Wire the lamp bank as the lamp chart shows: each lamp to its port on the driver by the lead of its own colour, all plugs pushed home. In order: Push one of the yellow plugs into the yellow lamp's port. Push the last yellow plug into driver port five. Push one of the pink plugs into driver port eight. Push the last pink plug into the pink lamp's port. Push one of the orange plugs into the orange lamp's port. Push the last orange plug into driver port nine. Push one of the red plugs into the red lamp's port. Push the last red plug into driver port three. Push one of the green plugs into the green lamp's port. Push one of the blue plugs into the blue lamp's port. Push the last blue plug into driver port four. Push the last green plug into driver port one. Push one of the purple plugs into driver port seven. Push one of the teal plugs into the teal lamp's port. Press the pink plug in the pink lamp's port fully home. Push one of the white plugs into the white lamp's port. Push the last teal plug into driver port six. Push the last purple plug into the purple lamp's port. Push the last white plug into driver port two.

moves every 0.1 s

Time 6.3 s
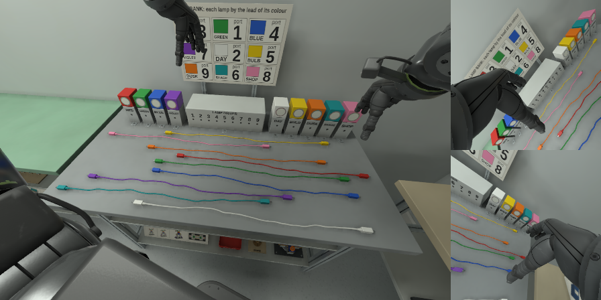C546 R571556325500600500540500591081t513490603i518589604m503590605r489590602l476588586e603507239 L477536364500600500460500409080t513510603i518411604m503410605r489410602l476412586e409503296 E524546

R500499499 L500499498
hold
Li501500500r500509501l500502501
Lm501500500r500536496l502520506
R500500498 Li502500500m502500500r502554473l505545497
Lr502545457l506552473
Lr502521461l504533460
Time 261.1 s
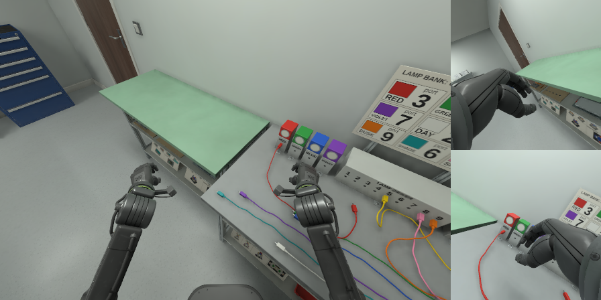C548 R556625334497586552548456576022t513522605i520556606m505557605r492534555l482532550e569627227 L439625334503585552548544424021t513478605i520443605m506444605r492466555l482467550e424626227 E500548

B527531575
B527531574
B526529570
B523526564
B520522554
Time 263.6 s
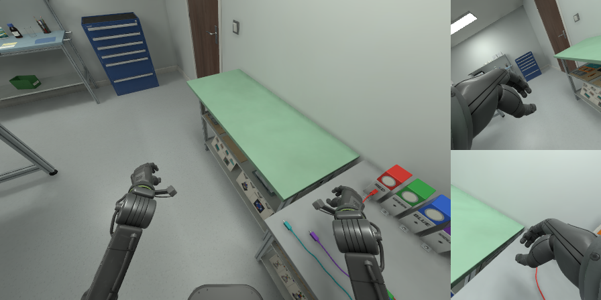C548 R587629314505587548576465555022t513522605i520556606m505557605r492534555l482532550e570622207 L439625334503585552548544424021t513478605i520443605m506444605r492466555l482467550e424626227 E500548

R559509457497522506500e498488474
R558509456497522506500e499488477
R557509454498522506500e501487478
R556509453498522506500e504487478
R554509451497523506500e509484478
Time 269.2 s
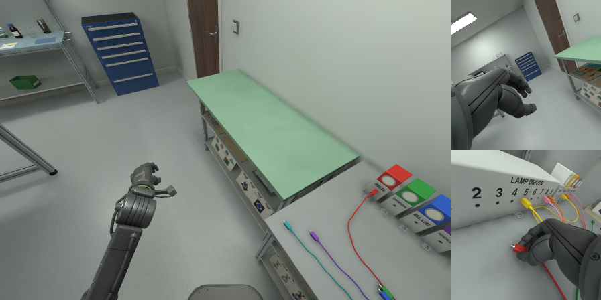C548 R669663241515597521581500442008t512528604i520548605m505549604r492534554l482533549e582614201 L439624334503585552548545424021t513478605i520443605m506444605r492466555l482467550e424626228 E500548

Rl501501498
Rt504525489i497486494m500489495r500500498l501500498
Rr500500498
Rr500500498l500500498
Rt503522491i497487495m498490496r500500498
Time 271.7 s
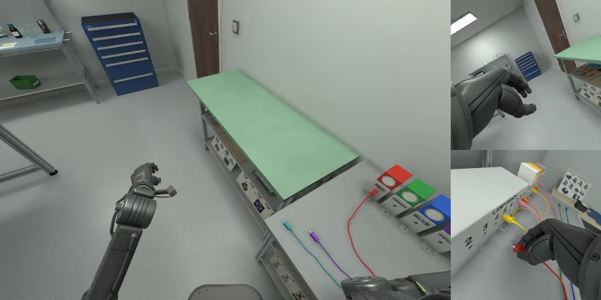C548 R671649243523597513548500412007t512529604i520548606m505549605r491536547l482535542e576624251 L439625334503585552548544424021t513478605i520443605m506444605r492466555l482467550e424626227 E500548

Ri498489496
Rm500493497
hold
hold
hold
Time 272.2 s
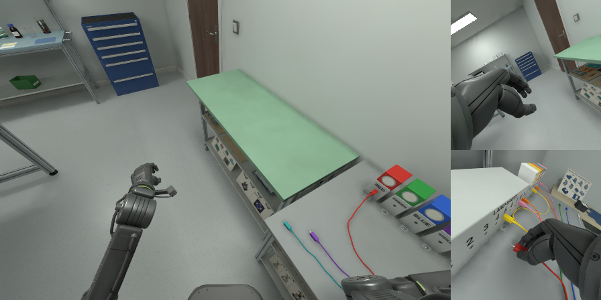C548 R671648244523597513548500412008t513528604i520548606m505549605r491536547l482535542e576624251 L439625334503585552548544424021t513478605i520443605m506444605r492466555l482467550e424626227 E500548

hold
hold
R507504503500502500500e507495510
R516508507499503500500e514490519
R523510511499504501500e521484526
R525508512499504500500t502520492i497487494m500492496e524481525
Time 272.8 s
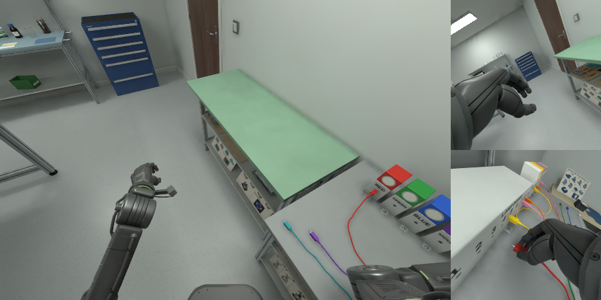C548 R677651246522597511545500411008t513529604i520548606m505549605r491536547l482535542e580621256 L439625334503585552548544424021t513478605i520443605m506444605r492466555l482467550e424626227 E500548

R523505511t503522491i497486494m500490495e522482521
R519502510t503525489i497485493e518484516
R513500507m499489495e514488512
R509499505e510490510
R506499503500500500500t503521492i497487495m498491496e507492509
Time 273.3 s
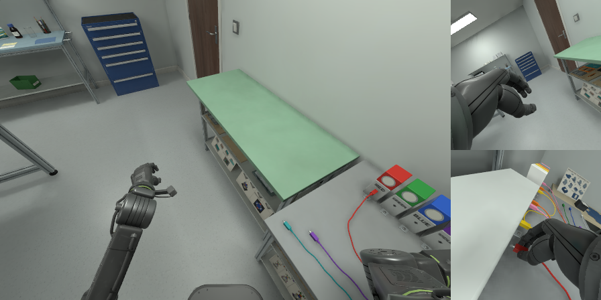C548 R684653250523597510543500410007t512529604i521547606m507549605r491536547l482535542e587615262 L439625334503585552548544424021t513478605i520443605m506444605r492466555l482467550e424626227 E500548

R505499503t503518493i497489496m498492496e506493509
R504499502e504494509
R503499502e503494508
Rt504520492i498487495m500491496e502496506
R501500501t505522491i498486494m500490495
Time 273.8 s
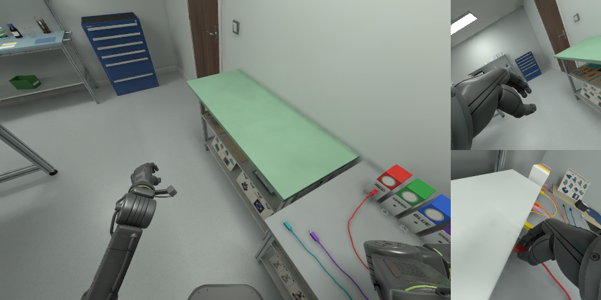C548 R685652251522597510543500410007t512529604i520548606m505549605r491536547l482535542e589612266 L439625334503585552548544424021t513478605i520443605m506444605r492466555l482467550e424626227 E500548

Rt505525489i497485493m499489494
hold
hold
R501500502t507535481i496480490m500484491l500500501
R502500504t508540474i496476488m500481489
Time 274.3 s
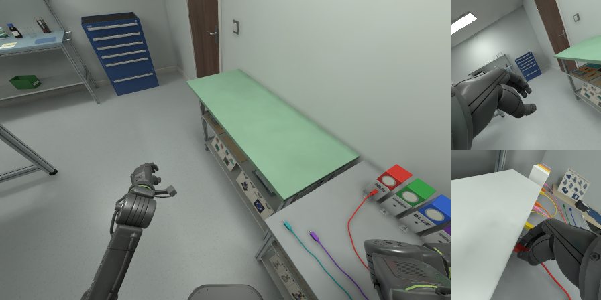C548 R685652251522597510543499410007t512529604i520548606m503549604r491536547l482535543e589612266 L439625334503585552548544424021t513478605i520443605m506444605r492466555l482467550e424626227 E500548

R503500505t509541473i495476487
R504501506m501481488
R505501506t508540474i495474486
R506501506
R506501506
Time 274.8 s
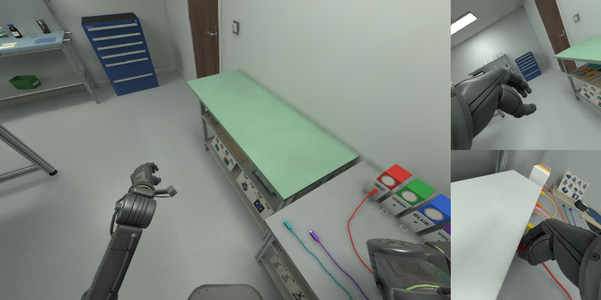C548 R687652252522597510543499410006t511530604i519548606m504549604r491536547l481535543e591611267 L439625334503585552548545424021t513478605i520443605m506444605r492466555l482467550e425627228 E500548

R506502507
hold
R504502504
hold
R504501503
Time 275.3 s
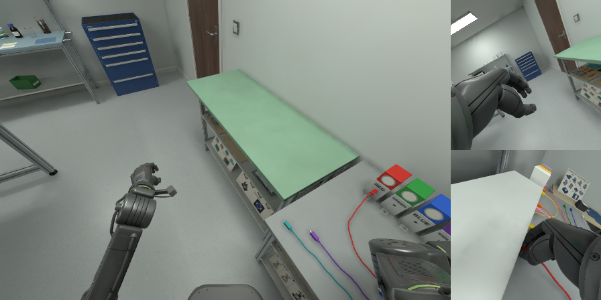C548 R688652253522597510543499410006t511530604i519549606m504549604r491536547l481535543e592610267 L439624334503585552548545424021t513478605i520443605m506444605r492466555l482467550e425627228 E500548

hold
R503501504
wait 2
R500500502t507532483i497479490m500484492
R498499499500500500500t502512496i499493498m500494498
R498499498t500499500i500501500m501500500
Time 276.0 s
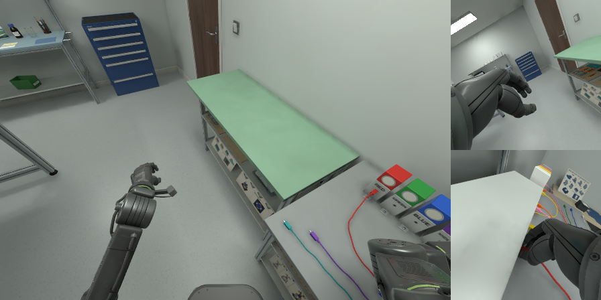C548 R687652252522597510543499410008t511529604i519549606m503550605r491536547l481535543e591611267 L439624334503585552548545424021t513478605i520443605m506444605r492466555l482467550e424626228 E500548

Rt500499500i501501500m502501500
Rt500499499i500501499m501502499
R498498499t500498499i500502499m500502499
R494490496t500495500i500506500m500505500r500499501l500500501
R488482493t501494500i500507499m500506500r500499504e489501511
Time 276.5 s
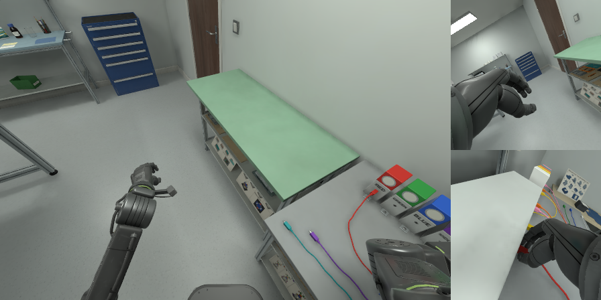C548 R686651251522597510543499410017t511525604i519554606m505555605r491535548l481535544e590611266 L439625334503585552548545424021t513478605i520443605m506444605r492466555l482467550e424626227 E500548

R477475488501499499500t501496501i500504500m500504501r500499503l501498503e480500521
R468474483501497499500i501501500m501500501r500498503l501497504e473499528
R463476480t501500501m501499500r500499504l501499504e471501524
R464481479500497500500r500499504l500500503e474501520
R471486483500497500500i500499500r500501503l500500502e480499516
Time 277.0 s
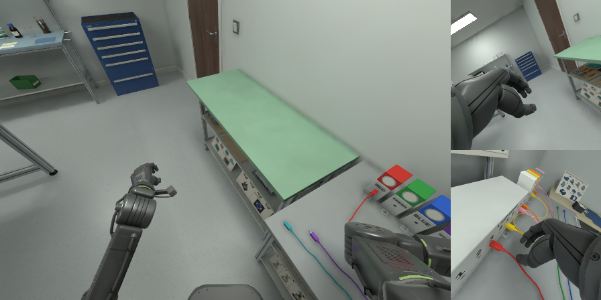C548 R674642245523597512546500411022t512522605i520557606m505556605r492534554l482533549e580612275 L439625334503585552548544424021t513478605i520443605m506444605r492466555l482467550e424626227 E500548

R479491487r500500502e486497514
R487494492l500500501e492497509
R492496495e495498505
hold
R497499498
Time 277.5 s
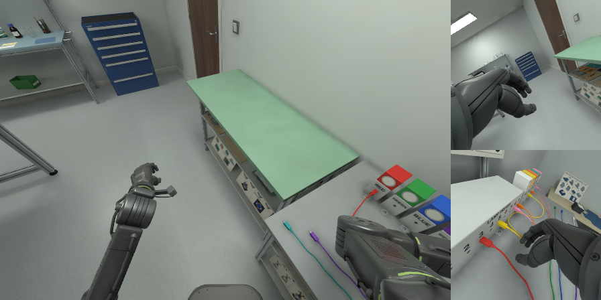C548 R669640242523597512547500412021t512522605i520556606m506556605r492534556l482533550e576611279 L439625334503585552548544424021t513478605i520443605m506444605r492466555l482467550e424626227 E500548

hold
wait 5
R500499498
hold
hold
hold
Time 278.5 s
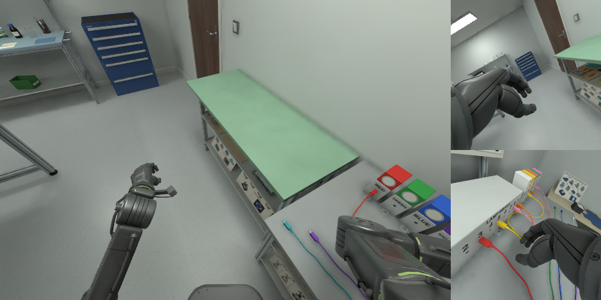C548 R669640242523597512547500412021t512522605i520556606m506556605r492534556l482533550e576611279 L439625334503585552548544424021t513478605i520443605m506444605r492466555l482467550e424626227 E500548

R499499495498496498500
R499500491495492496500
R499501487492488493500
R499501483489485491500
R499501482489483490500
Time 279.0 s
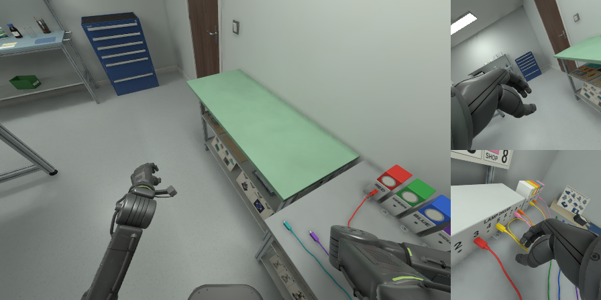C548 R669640238529596507559488420021t512522605i520556606m506556605r492534556l482533550e572615274 L439625334503585552548544424021t513478605i520443605m506444605r492466555l482467550e424626227 E500548

R498501482489482490500
R497502486490481490500
R495503490491480490500
R493502495493479491500
R492502499494478492500
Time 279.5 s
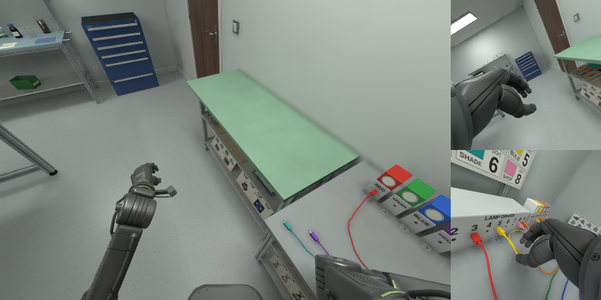C548 R668641234540592504575470442021t512522605i520556606m506556605r492534556l482533550e562624261 L439625334503585552548544424021t513478605i520443605m506444605r492466555l482467550e424626227 E500548

R490502504496477493500
R487503507497477495500e475512459
R484502511499476497500e476509459
R481502513500476499500e479507458
R479502516501476502500e481505457
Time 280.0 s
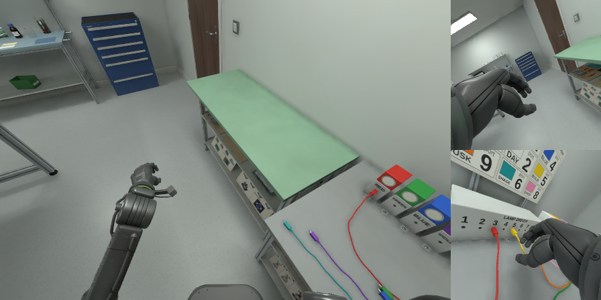C548 R663642238542590514588463471021t512522605i520556606m506556605r492534556l482533550e552629244 L439625334503585552548544424021t513478605i520443605m506444605r492466555l482467550e424626227 E500548

R476502518501476504500e484502457
R474503519501476506500
R471504518501477508500
R468505517500477509500e489495451
R465506515500477510500e491490440
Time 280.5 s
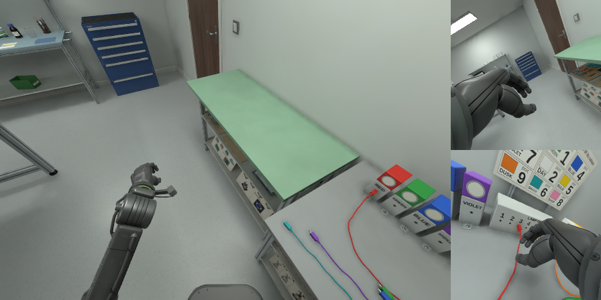C548 R651643246527593525596472501021t512522605i520556606m506556605r492534556l482533550e546629228 L439625334503585552548544424021t513478605i520443605m506444605r492466555l482467550e424626227 E500548

R462508512499477511500e493485432
R459510509498478512500e495479431
R457512507497479513500e498475433
R456513506497479513500e501470436
R457513505497480513500e506468440
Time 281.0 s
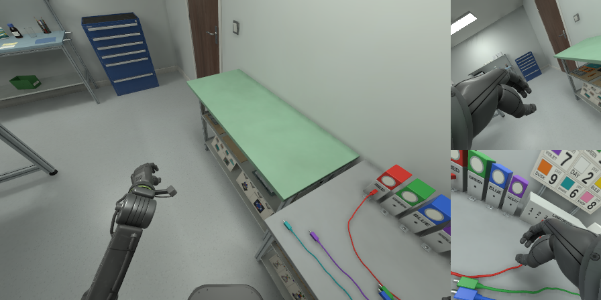C548 R634648250504596526594488531021t512522605i520556606m506556605r492534556l482533550e544621201 L439625334503585552548545424021t513478605i520443605m506444605r492466555l482467550e424627228 E500548

R460512505498481512500e510467446
R468509504498485510500e511472458
R476507503499489508500e510478471
R485504502499493505500e509484480
R491502501e508488486
